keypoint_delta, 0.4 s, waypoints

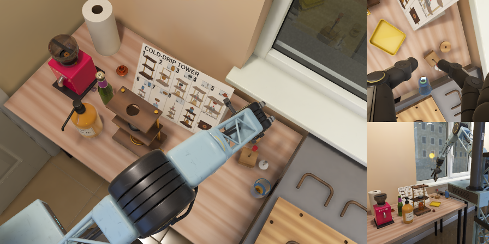R 223 1181 445, 2 96 27, 86 -16 49, 36, tips 0 -31 175, 30 122 159, 0 29 178, -30 125 157. Base. Camera 1505, 3 93 37, 100 -3 0

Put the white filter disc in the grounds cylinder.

R617590497494502447487513474t500500500i500504496m500500500r500501500 B500500500
